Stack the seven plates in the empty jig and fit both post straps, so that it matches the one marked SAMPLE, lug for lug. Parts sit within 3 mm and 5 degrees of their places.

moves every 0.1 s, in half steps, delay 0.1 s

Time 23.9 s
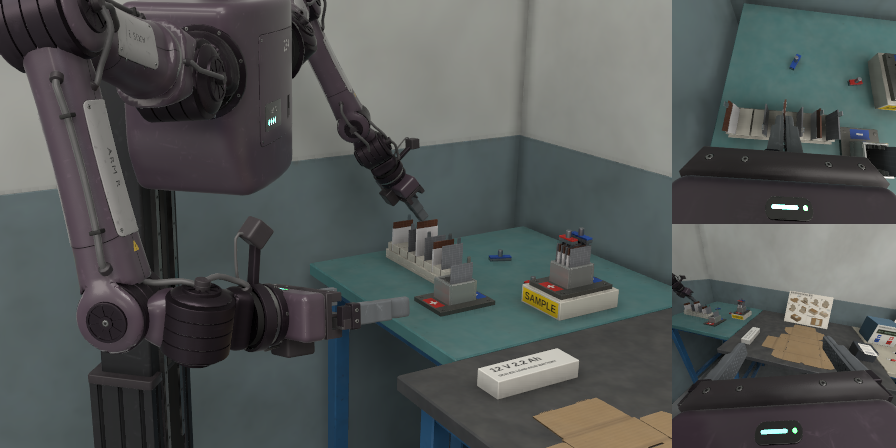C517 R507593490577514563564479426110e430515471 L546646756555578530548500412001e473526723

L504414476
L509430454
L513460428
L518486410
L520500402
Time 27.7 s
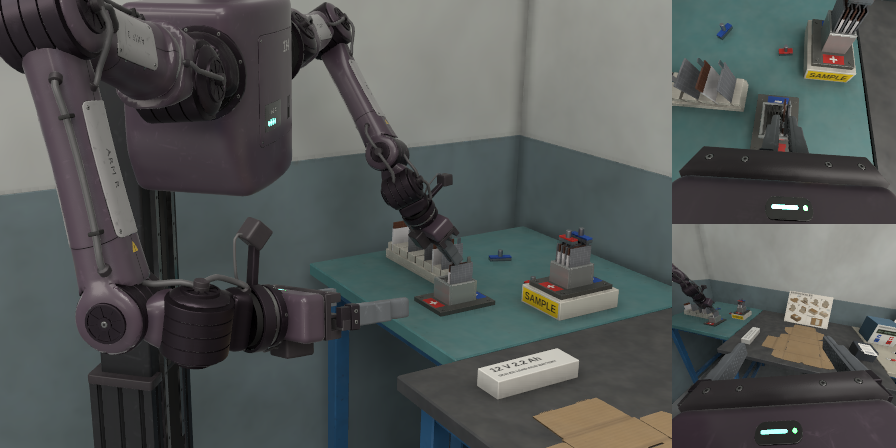C517 R507593490577514563564479426110e430515471 L559655701555577531549500413015e489541723

hold
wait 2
L498488501
L498476504500502500500
L500472519498522501500
L504474536498546501503
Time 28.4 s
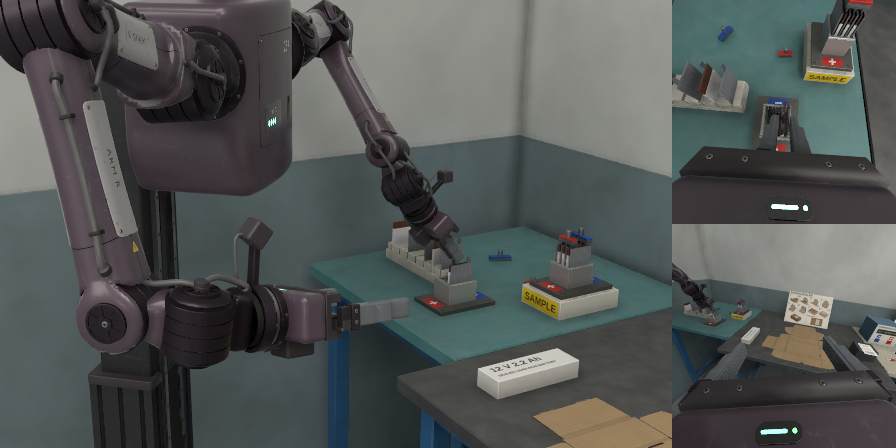C517 R507593490577514563564479426110e430515471 L559653702555577531549500413015e488539723

L506484553500566500500
L507494562500578500504e469470501
L509498566500584500500
L511498565498584501500
L508500564498582501500
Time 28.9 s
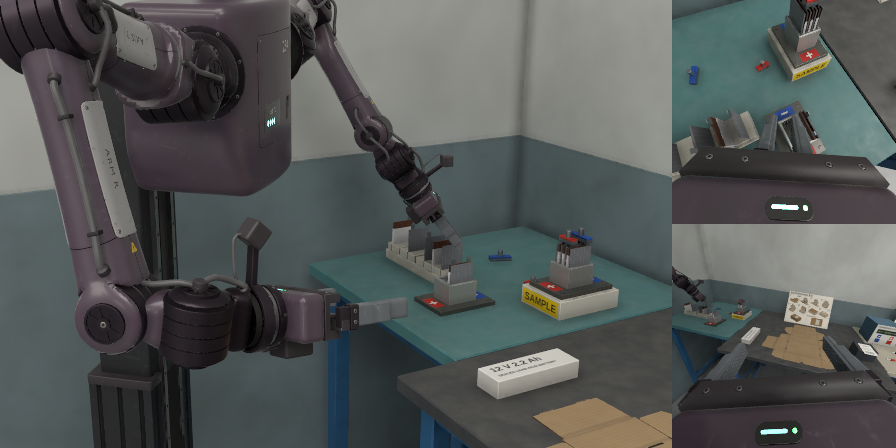C517 R507593490577514563564479426110e430515471 L562649717561578489481501402019e480530724

L507498562498582501503
L505498556500578500500
L506500553501572502500
L502512544501558502500
L501530531498540501500
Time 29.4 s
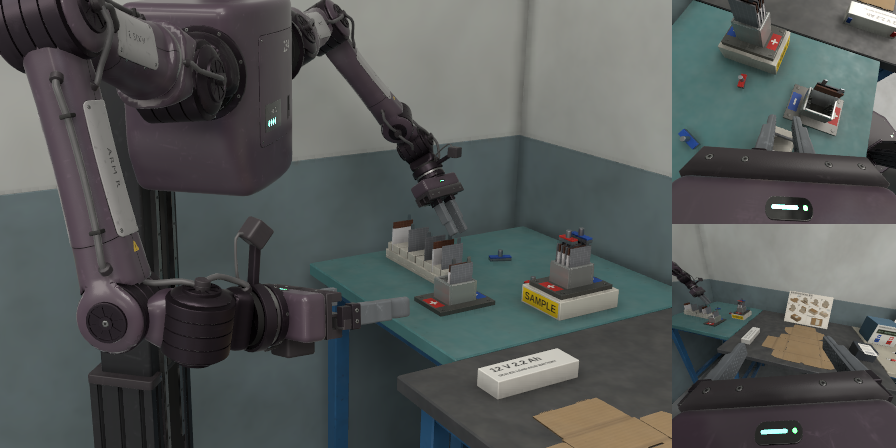C517 R507593490577514563564479426110e430515471 L564650734537579452421500439022e493545722

L501534513499524498500
L501524502
L496514500501502502500
hold
hold
